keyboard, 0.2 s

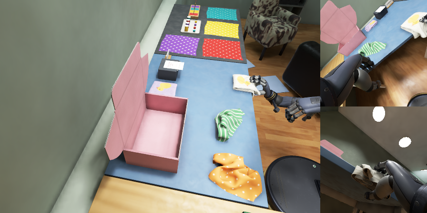R 530 795 895, -98 0 18, 0 -100 0, 71, tips 15 4 125, 21 89 126, 4 90 126, -12 89 121, -27 86 109. L 580 658 544, 1 100 0, 95 -1 -30, 42, tips 15 -18 125, 21 -76 125, 4 -75 125, -13 -76 121, -28 -78 109. Base. Camera 1588, 0 73 68, 100 1 0

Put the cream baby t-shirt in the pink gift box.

R> r7 x18 thumb 0 6 0 index 0 -7 0 middle 0 -8 0 ring 0 -8 0 little 0 -3 0 L> x1
